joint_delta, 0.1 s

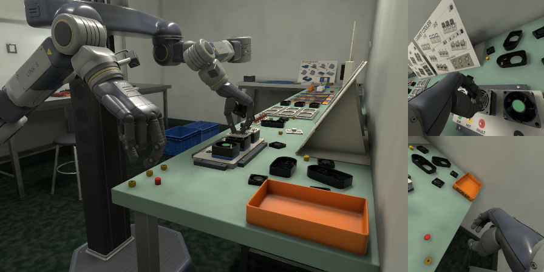R joints 84 61 -61 104 61 -86 4, 451 -416 99, 0 0 -100, 100 0 0, 23, tips 15 28 124, 24 66 126, 6 66 125, -10 40 66, -22 39 59. L joints -2 92 -95 85 59 -104 117, 488 -29 74, 1 0 -100, -84 -55 -1, 10, tips 15 -33 124, 24 -57 125, 6 -59 125, -10 -43 56, -22 -42 51. Torso joints 475. Base. Camera 775 -791 267, -45 85 -26, 88 47 0

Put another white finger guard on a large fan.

R500500500500500500500501t500500500i500500500m500500500r500500500l500500501 L501499499500499501500490t501490497i499503499m500505497r500500500l501500501 B500500500
